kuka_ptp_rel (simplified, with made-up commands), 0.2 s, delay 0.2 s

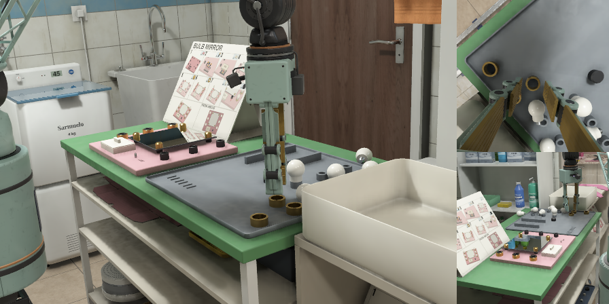R joints 57 40 95 0 44 -12, 472 -684 63, 0 0 -100, 71 71 0, 47. Torso joints 51. Base. Camera -170 -1557 430, 50 82 -27, 84 -54 -7

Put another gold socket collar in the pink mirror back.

PTP_REL {A1 0.04, A2 0.72, A3 0.44, A4 0.01, A5 -1.19, A6 -0.05}
